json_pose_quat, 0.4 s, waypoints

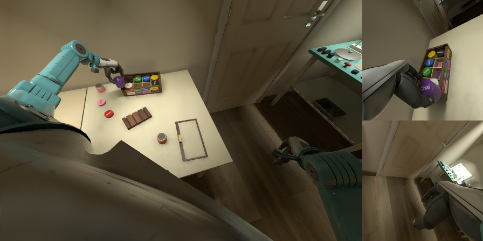R 445 -199 143, 1 0 -100, 99 -10 1, 33, tips 16 14 124, 15 79 125, 6 44 74. L 438 651 138, 0 0 -100, -100 4 0, 28, tips 16 -17 124, 15 -75 125, 7 -45 63. Base. Head 31 57. Camera 120 37 620, 46 28 -84, 52 -85 0
{"right": {"position": [0.445, -0.199, 0.143], "rotation": [0.003, 0.742, 0.671, 0.003], "gripper": 0.033, "thumb": [0.016, 0.014, 0.124], "index": [0.015, 0.079, 0.125], "middle": [0.006, 0.044, 0.074]}, "left": {"position": [0.438, 0.651, 0.138], "rotation": [0.000, 0.692, -0.722, -0.002], "gripper": 0.028, "thumb": [0.016, -0.017, 0.124], "index": [0.015, -0.075, 0.125], "middle": [0.007, -0.045, 0.063]}, "base": [0.000, 0.000, 0.000], "head": [0.549, 0.999]}

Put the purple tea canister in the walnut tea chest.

{"right": {"position": [0.446, -0.199, 0.142]}, "left": {"rotation": [-0.001, 0.692, -0.722, 0.000], "gripper": 0.013, "thumb": [0.017, -0.030, 0.122], "index": [0.016, -0.063, 0.123]}, "base": [-0.010, 0.010, -0.029]}
